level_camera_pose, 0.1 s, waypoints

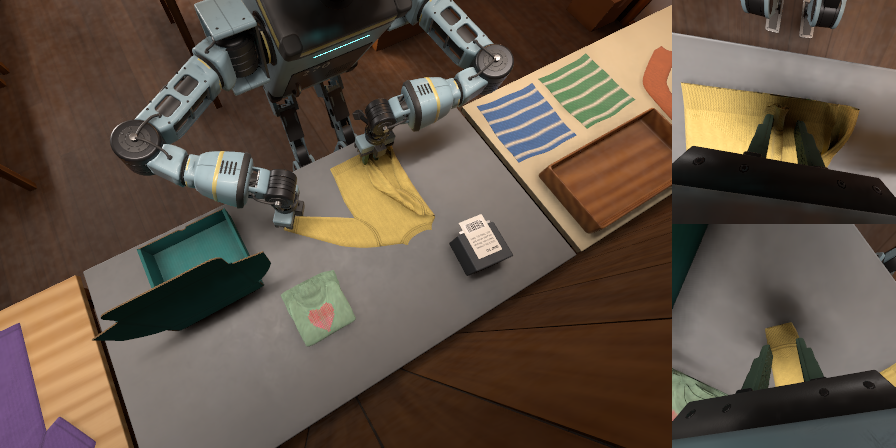R -110 910 340, 1 100 1, 14 -1 99, 34. L 135 939 564, -1 100 -1, 91 1 42, 30. Base. Camera 956, 2 94 34, 100 -2 0
R473728335501600501514499599034 L534735391499600499591501542030 B500500500

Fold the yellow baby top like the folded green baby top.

L534734391500600500591500542030 B500499500
